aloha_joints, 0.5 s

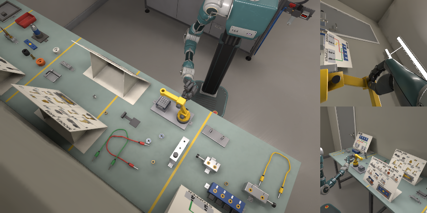R joints -16 16 -5 114 5 20 -43, 514 -170 171, 97 -25 2, 16 69 70, 8, tips 15 35 124, 23 56 126, 6 60 125, -10 43 56, -22 42 51. Torso joints 761. Base. Camera 1037 -130 1076, -43 -14 -89, -33 94 0
[-0.278, 0.273, -0.084, 1.986, 0.094, 0.357, -0.753, 0.08, 0.015, 0.035, 0.124, 0.023, 0.056, 0.126, 0.006, 0.060, 0.125, -0.010, 0.043, 0.056, -0.022, 0.042, 0.051, 0.761, 0.000, 0.000, 0.000]

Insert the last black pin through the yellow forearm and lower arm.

[-0.278, 0.273, -0.083, 1.986, 0.094, 0.357, -0.753, 0.18, 0.015, 0.029, 0.125, 0.024, 0.062, 0.126, 0.006, 0.065, 0.126, -0.010, 0.044, 0.055, -0.021, 0.042, 0.051, 0.761, 0.000, 0.000, 0.000]
